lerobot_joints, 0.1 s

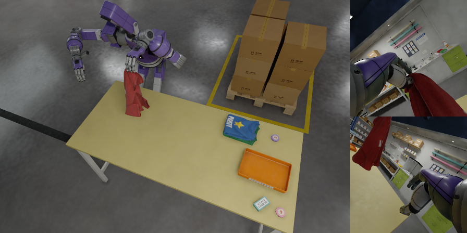R joints 101 83 -65 125 86 -31 9, 504 -204 309, 41 31 -86, 68 52 51, 61, tips 15 8 124, 21 85 126, 4 85 125, -12 85 122. L joints 127 56 -45 101 60 -83 33, 564 275 571, 59 -3 -81, -81 4 -59, 0, tips 19 -42 122, 24 -59 126, 3 -56 125, -12 -51 122. Torso joints 421. Base. Camera 1372 909 1432, -54 -25 -80, -36 93 -5
{"right_j1.pos": 101.1, "right_j2.pos": 83.1, "right_j3.pos": -65.2, "right_j4.pos": 125.1, "right_j5.pos": 85.7, "right_j6.pos": -31.0, "right_j7.pos": 8.6, "right_grip.pos": 64, "right_thumb_x.pos": 15.1, "right_thumb_y.pos": 8.3, "right_thumb_z.pos": 124.3, "right_index_x.pos": 20.8, "right_index_y.pos": 84.5, "right_index_z.pos": 125.5, "right_middle_x.pos": 4.0, "right_middle_y.pos": 84.9, "right_middle_z.pos": 125.3, "right_ring_x.pos": -12.4, "right_ring_y.pos": 85.3, "right_ring_z.pos": 121.9, "left_j1.pos": 127.4, "left_j2.pos": 55.6, "left_j3.pos": -45.1, "left_j4.pos": 101.5, "left_j5.pos": 59.9, "left_j6.pos": -83.5, "left_j7.pos": 32.9, "left_grip.pos": 0, "left_thumb_x.pos": 19.0, "left_thumb_y.pos": -42.4, "left_thumb_z.pos": 122.5, "left_index_x.pos": 24.4, "left_index_y.pos": -59.1, "left_index_z.pos": 126.3, "left_middle_x.pos": 3.2, "left_middle_y.pos": -55.6, "left_middle_z.pos": 125.1, "left_ring_x.pos": -12.4, "left_ring_y.pos": -50.6, "left_ring_z.pos": 122.0, "t1.pos": 420.8, "forward.pos": 0.0, "left.pos": 0.0, "turn_left.pos": 0.0}

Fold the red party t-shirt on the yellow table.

{"right_j1.pos": 101.5, "right_j2.pos": 82.3, "right_j3.pos": -64.9, "right_j4.pos": 123.1, "right_j5.pos": 89.2, "right_j6.pos": -35.2, "right_j7.pos": 4.7, "right_grip.pos": 59, "right_thumb_x.pos": 15.0, "right_thumb_y.pos": 11.8, "right_thumb_z.pos": 124.3, "right_index_x.pos": 20.8, "right_index_y.pos": 83.0, "right_index_z.pos": 125.7, "right_middle_x.pos": 4.0, "right_middle_y.pos": 83.4, "right_middle_z.pos": 125.3, "right_ring_x.pos": -12.4, "right_ring_y.pos": 84.7, "right_ring_z.pos": 121.9, "left_j1.pos": 125.4, "left_j2.pos": 59.9, "left_j3.pos": -43.3, "left_j4.pos": 101.6, "left_j5.pos": 62.8, "left_j6.pos": -82.6, "left_j7.pos": 30.0, "left_grip.pos": 0, "left_thumb_x.pos": 18.7, "left_thumb_y.pos": -67.7, "left_thumb_z.pos": 109.3, "left_index_x.pos": 19.7, "left_index_y.pos": -37.8, "left_index_z.pos": 117.0, "left_middle_x.pos": 4.7, "left_middle_y.pos": -47.2, "left_middle_z.pos": 121.1, "left_ring_x.pos": -12.4, "left_ring_y.pos": -50.5, "left_ring_z.pos": 122.0, "t1.pos": 420.8, "forward.pos": 0.1, "left.pos": 0.0, "turn_left.pos": 0.0}
